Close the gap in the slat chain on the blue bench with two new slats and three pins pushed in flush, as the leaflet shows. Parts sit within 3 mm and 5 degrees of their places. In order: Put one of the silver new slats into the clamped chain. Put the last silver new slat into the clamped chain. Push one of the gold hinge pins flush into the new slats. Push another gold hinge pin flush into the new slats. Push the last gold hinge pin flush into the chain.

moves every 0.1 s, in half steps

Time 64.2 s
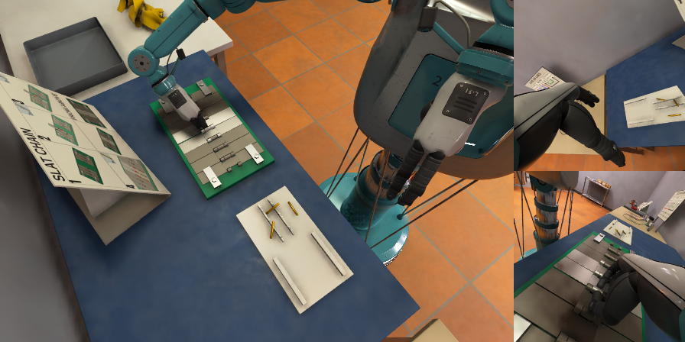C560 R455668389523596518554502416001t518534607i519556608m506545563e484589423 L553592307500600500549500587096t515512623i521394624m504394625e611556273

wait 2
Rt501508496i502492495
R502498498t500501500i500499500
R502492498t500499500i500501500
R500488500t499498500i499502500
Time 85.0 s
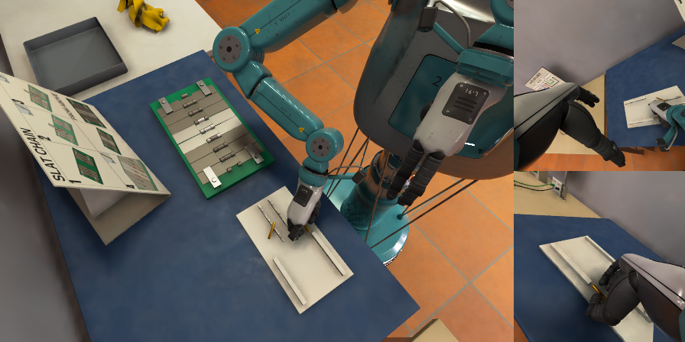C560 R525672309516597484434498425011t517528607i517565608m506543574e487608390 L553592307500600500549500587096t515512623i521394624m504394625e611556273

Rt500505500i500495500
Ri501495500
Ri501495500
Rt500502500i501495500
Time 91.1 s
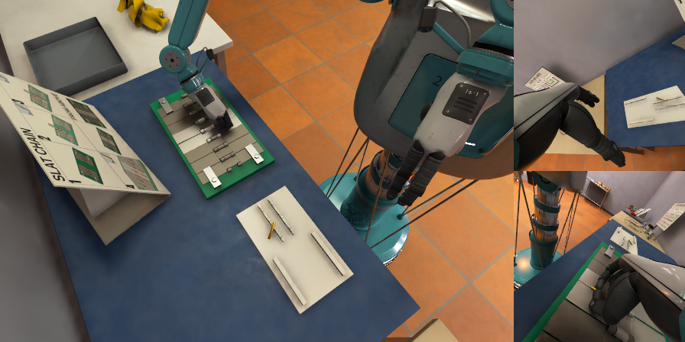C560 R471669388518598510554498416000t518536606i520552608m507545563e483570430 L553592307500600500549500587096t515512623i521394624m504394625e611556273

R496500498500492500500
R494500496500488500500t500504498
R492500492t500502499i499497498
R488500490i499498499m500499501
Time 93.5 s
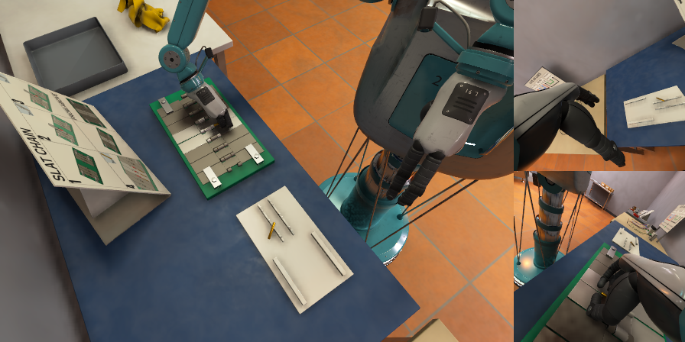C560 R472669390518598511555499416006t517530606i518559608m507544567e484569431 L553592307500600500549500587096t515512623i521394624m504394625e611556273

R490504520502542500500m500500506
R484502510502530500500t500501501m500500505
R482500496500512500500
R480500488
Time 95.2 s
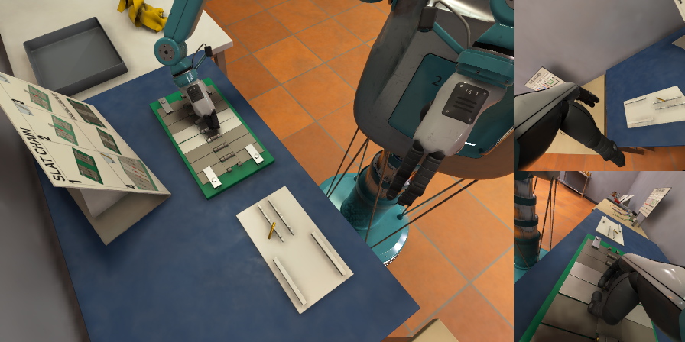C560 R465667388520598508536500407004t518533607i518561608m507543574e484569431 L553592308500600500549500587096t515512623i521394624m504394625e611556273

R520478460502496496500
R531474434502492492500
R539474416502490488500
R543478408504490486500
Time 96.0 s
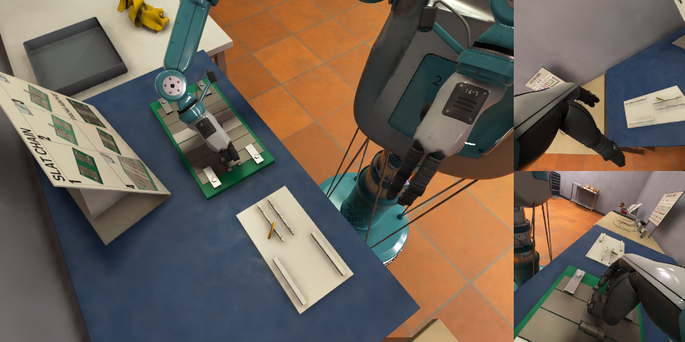C560 R481659355532593516548498412005t518532607i518562608m507543574e479575418 L553592308500600500549500587096t515512623i521394624m504394625e611556273

R545500406504488488500e483528422
R545502406504488488500e487526414
R545502406506490488500e493528408
R545506408506490488500e501530406
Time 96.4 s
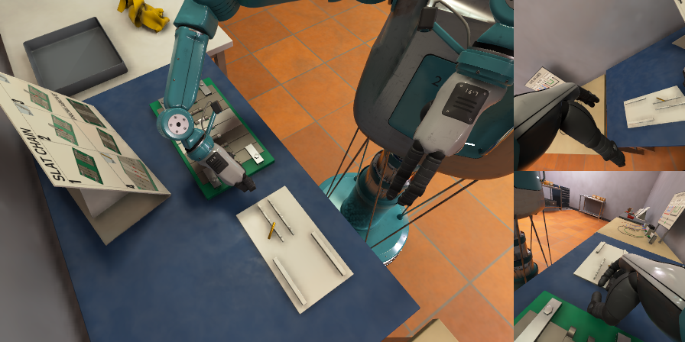C560 R491659335539589522555497416005t518532607i518562608m507543574e476582400 L553592307500600500549500587096t515512623i521394624m504394625e611556273

R545512406506490490500e509534398
R545522406506490490500e519540392
R545530408506490490500e531544388
R539528422504490490500e539540400
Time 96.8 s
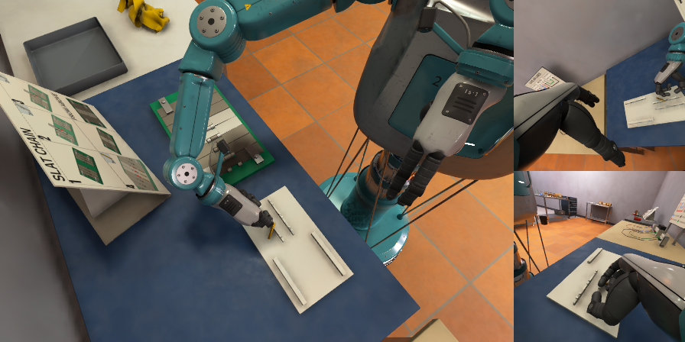C560 R501663315545584530561496421005t518532607i518562608m507543574e480590377 L553592307500600500549500587096t515512623i521394624m504394625e611556273

R531522438502492494500e541536420
R518514464502496496500e530526454
R506508486e516516482
R500506496
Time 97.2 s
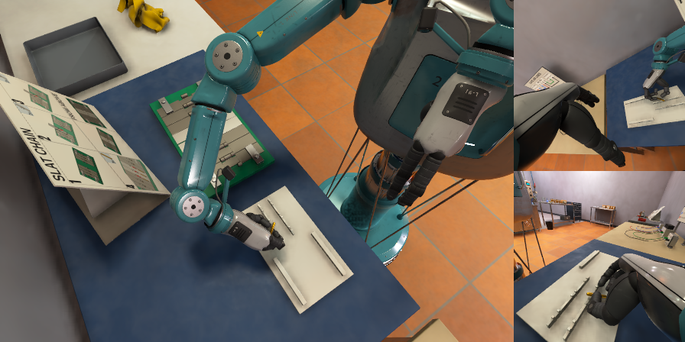C560 R505667306547582533564495423005t518532607i518562608m507543574e486596365 L553592307500600500549500587096t515512623i521394624m504394625e611556273

hold
hold
hold
hold
R498506500500500502500
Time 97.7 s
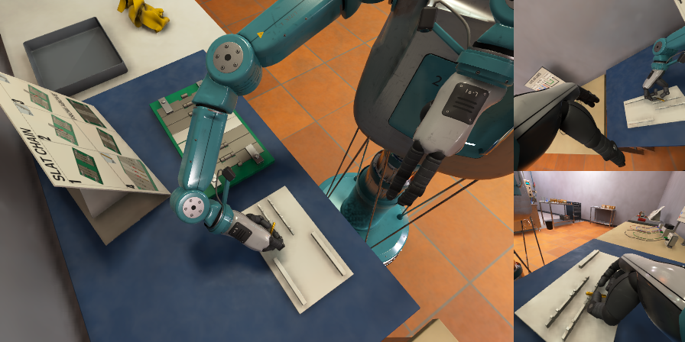C560 R505667306547582533564495423005t518532607i518562608m507543574e486596365 L553592307500600500549500587096t515512623i521394624m504394625e611556273

R500510498498502504500
R500514498
R500514500
R500512500500500502500
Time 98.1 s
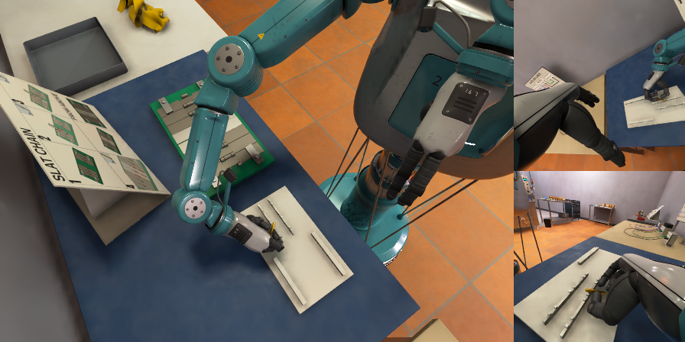C560 R505670306546583532563495423005t518532607i518562608m507543574e487598365 L553592307500600500549500587096t515512623i521394624m504394625e611556273

R500508498
R500504500
hold
Rt500503500i500497500
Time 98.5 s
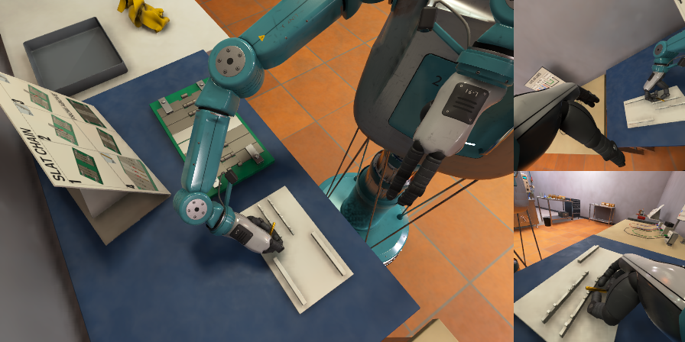C560 R505671306545583532563496423005t518532607i518562608m507543574e487598364 L553592307500600500549500587096t515512623i521394624m504394625e611556273

Rt500505500i500495500
hold
Ri501495500
Ri501495500
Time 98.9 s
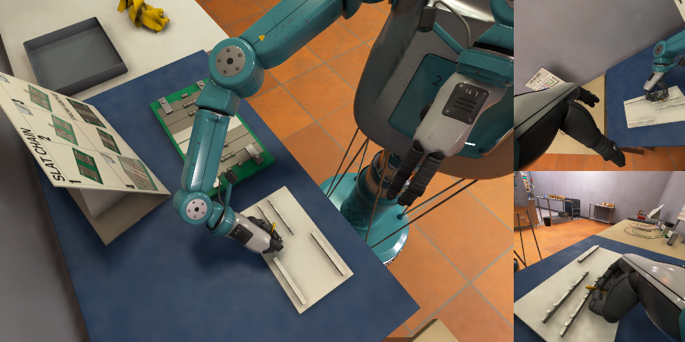C560 R505671306545583532563496423000t518537607i519556608m507543574e487598364 L553592307500600500549500587096t515512623i521394624m504394625e611556273

Rt500497500i500497500
Rt500499499i500499499
Rt500502497i500498497m500500498
Rt501504497i501496497m500500497
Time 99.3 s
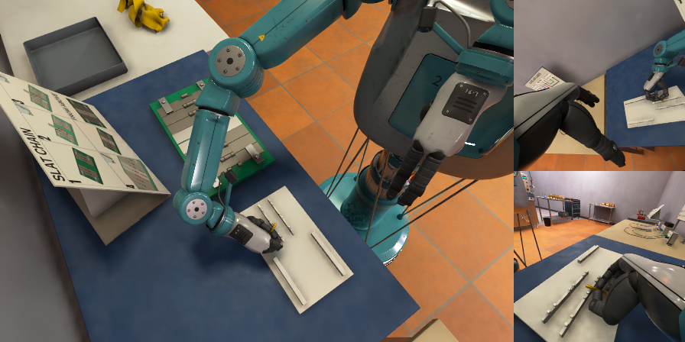C560 R505671306545584532563496423000t517536605i519554607m507543573e487598364 L553592307500600500549500587096t515512623i521394624m504394625e611556273

R500498500
R500494500t501504499i501496499m500500497
R500490500m500500497
R500486500m500500497
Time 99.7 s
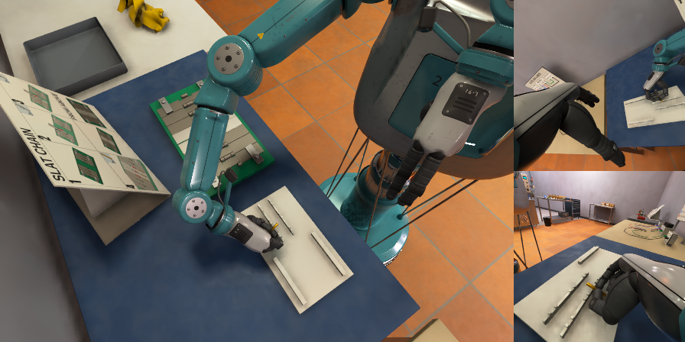C560 R505669306545584532563496423000t518537605i520553607m507543569e487597365 L553592307500600500549500587096t515512623i521394624m504394625e611556273

R500484500t500505499i501495498m500500497
R500484500m500500497
R500490500t500505498m500500497
R500494498m500500497
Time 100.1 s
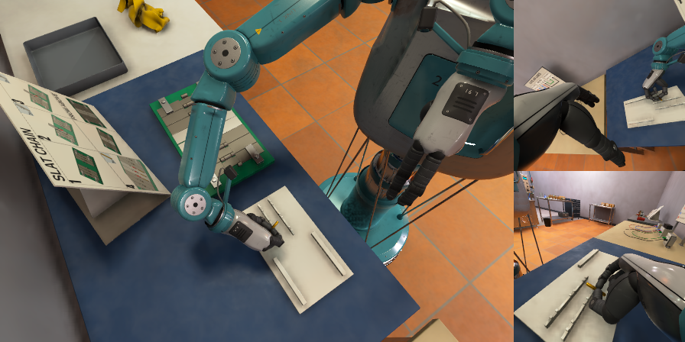C560 R505666306545584532563496423000t518538606i520553608m507543566e485596366 L553592307500600500549500587096t515512623i521394624m504394625e611556273

R500496498
hold
Ri500494497m500501499
hold
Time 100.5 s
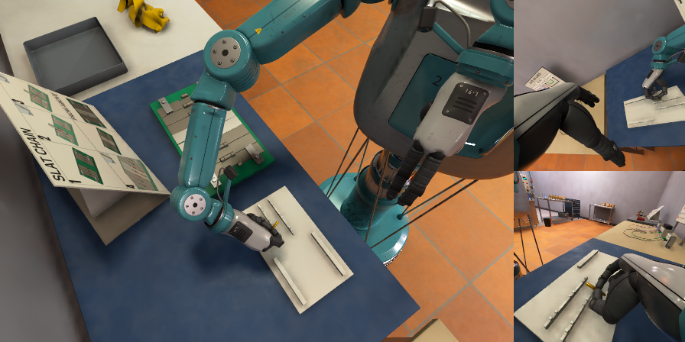C560 R505666306545583532563496423000t518538606i520553608m507544564e485595366 L553592307500600500549500587096t515512623i521394624m504394625e611556273

hold
R496498512
R488496526498502502500
R475488552496502504500
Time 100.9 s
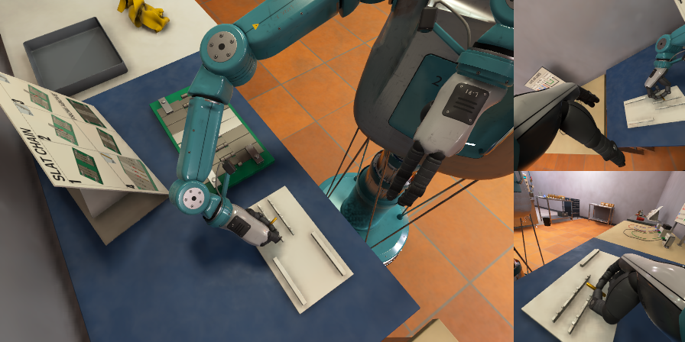C560 R503665309544584531563496422000t518537606i519552608m507544563e484595369 L553592307500600500549500587096t515512623i521394624m504394625e611556273

R465476576494502506500
R459468590494504508500e463456602
R459466594494504508500e471452602
R459476592494504508500e485462598
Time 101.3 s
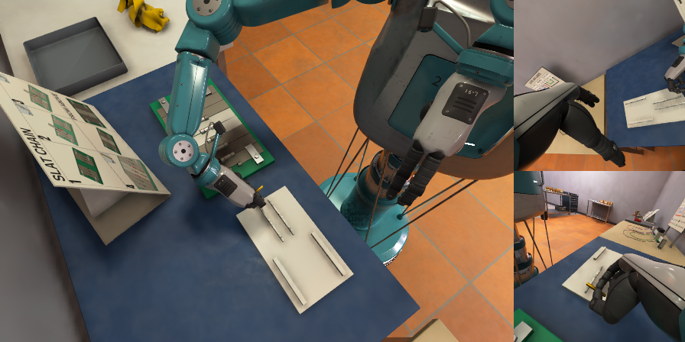C560 R494659329539588525561496421000t518537606i519552608m507544563e477586390 L553592308500600500549500587096t515512623i521394624m504394625e611556273

R457486592494504508500e495468590
R457494594494502508500
R457498592494502508500
R459500592494504508500
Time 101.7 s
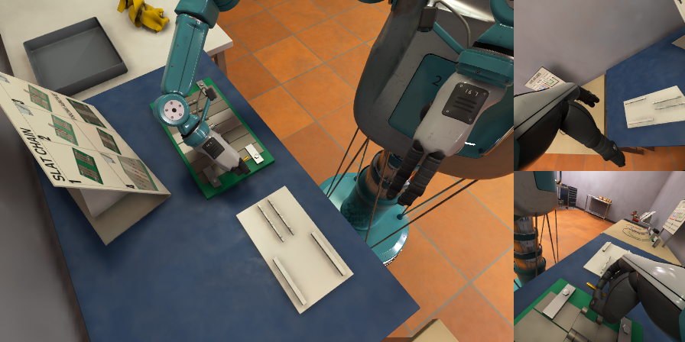C560 R485658348534592520559496419000t518537606i519552608m507544563e477580409 L553592307500600500549500587096t515512623i521394624m504394625e611556273

R459500592494504508500
R457500594494504508500
R457500594494502508500
R457508592494502508500
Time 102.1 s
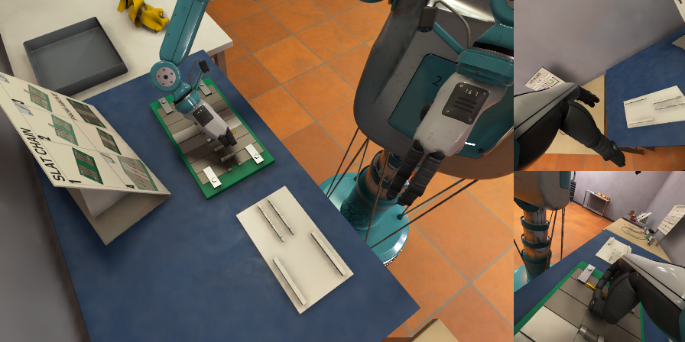C560 R476658369528595514557495418000t518537606i519552608m507544563e480573423 L553592308500600500549500587096t515512623i521394624m504394625e611556273

R457520592494504508500
R459532592494504508500
R459538590496504508500
R463536580496502508500
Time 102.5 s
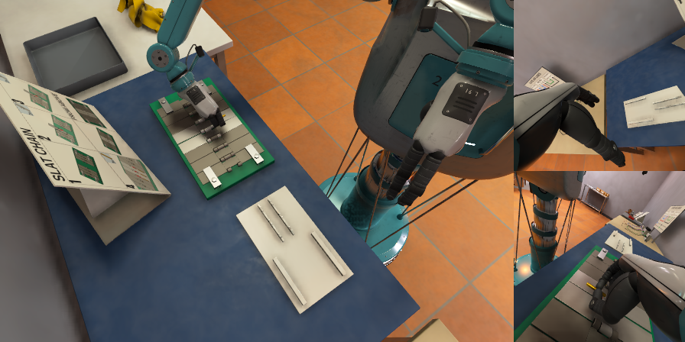C560 R467665388523597510554495416000t518537606i519552608m507544563e482571428 L553592307500600500549500587096t515512623i521394624m504394625e611556273

R471528562496502508500
R484520536
R494512514
R498506502
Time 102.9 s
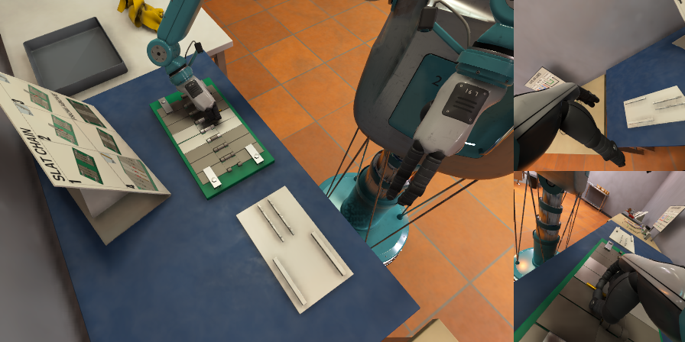C560 R464669395520598508554496416000t518537606i519552608m507544563e482573427 L553592307500600500549500587096t515512623i521394624m504394625e611556273

hold
hold
hold
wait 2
R498500500
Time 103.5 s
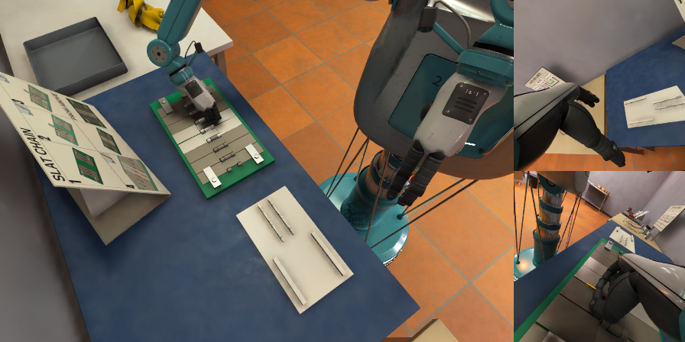C560 R464669395520598508554496416000t518538606i519552608m507544563e482573427 L553592307500600500549500587096t515512623i521394624m504394625e611556273

R496498498
R494500494
R494500494
R494500494
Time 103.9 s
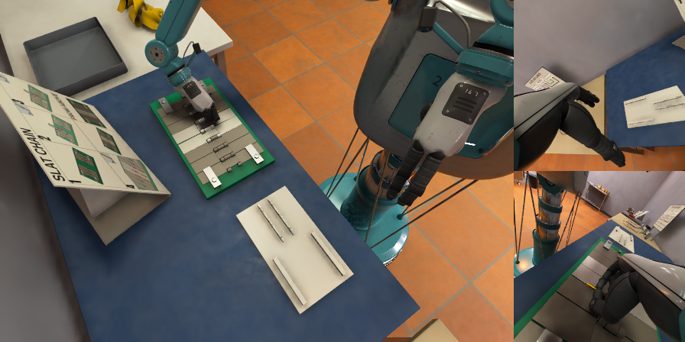C560 R462669394520598508554496416000t518537606i519552608m507544563e482573426 L553592307500600500549500587096t515512623i521394624m504394625e611556273

R494500496
R494500496
R494500496
Rt500503499i501496497
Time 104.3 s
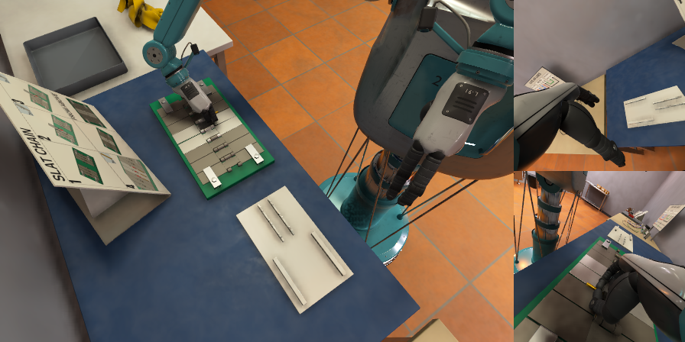C560 R461669393520598508554496416000t518537606i519552608m507544563e481574426 L553592307500600500549500587096t515512623i521394624m504394625e611556273

R498500498t500501500i500498499
Rt500499500i500501500
Rt500499500
Rt500498500i500502500
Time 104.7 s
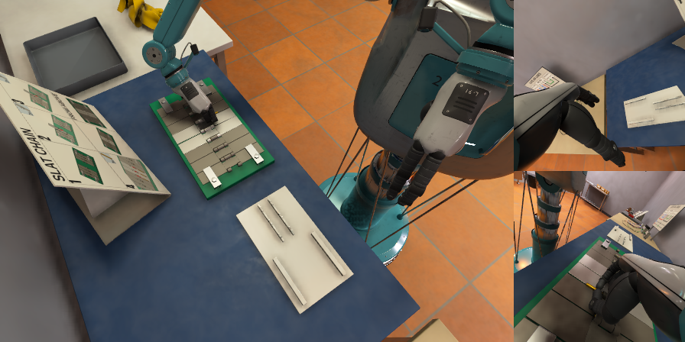C560 R461669393520598508554496416000t518537606i519554608m507544563e481574425 L553592307500600500549500587096t515512623i521394624m504394625e611556273

Rt500497500i500503500
Rt499494500i499507499m500500502
Rt499493501i499506500m500499506
Rt498493501i499504500m500500506
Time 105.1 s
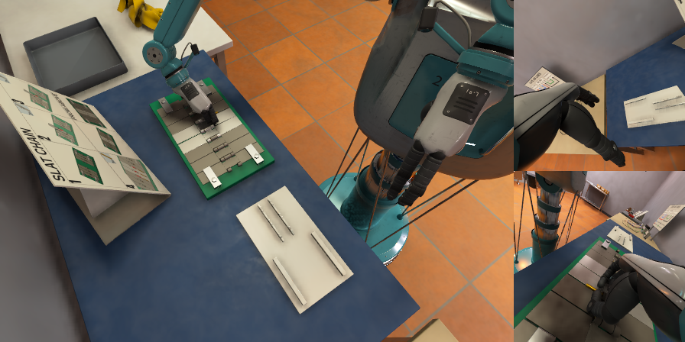C560 R461669393520598508554496416004t519533606i518560608m507544567e481574425 L553592307500600500549500587096t515512623i521394624m504394625e611556273

Rt498494501m499500506
Rt498495501m499500505
Rm500500502
Rt498498501m500500502
Rt497499501m500500502
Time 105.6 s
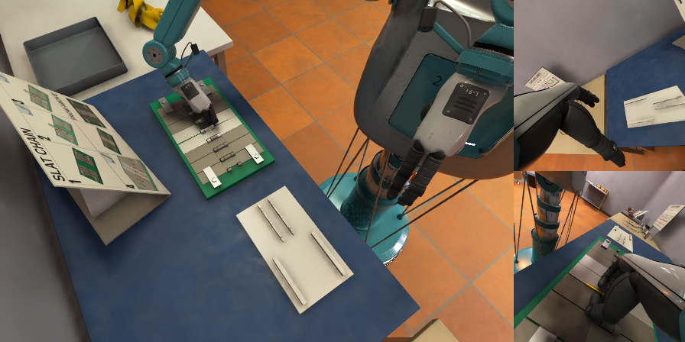C560 R461669393520598508554496416008t519528607i518561608m506544573e481574426 L553592307500600500549500587096t515512623i521394624m504394625e611556273

Rt497500500
R502502502
R516500510t497501499
R530498522
R536498530500504500500t500501500
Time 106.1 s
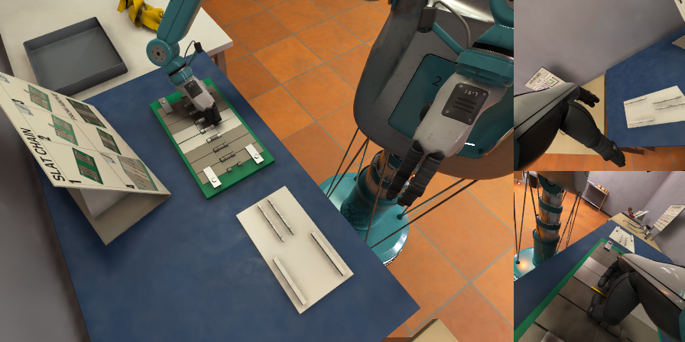C560 R464669395520598508554496416007t516529606i518561608m506543574e482572428 L553592307500600500549500587096t515512623i521394624m504394625e611556273

R532500530502512502500t502503500
R512502526504526502500t502504500
R494504520506534502500
R484502508504522502500
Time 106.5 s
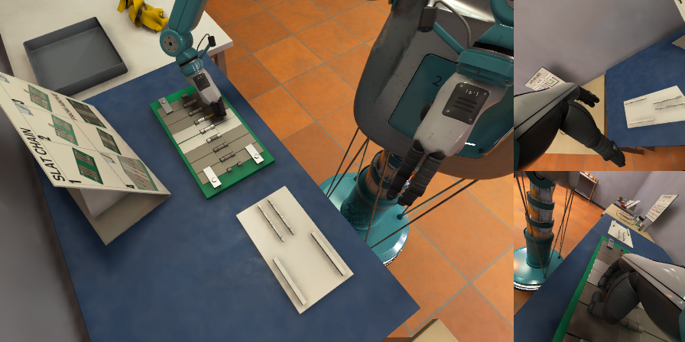C560 R467669401520598508539500408004t517533606i518561608m506543574e485567433 L553592307500600500549500587096t515512623i521394624m504394625e611556273

R482500494
R482502488
R482500486500500500500
R482500488
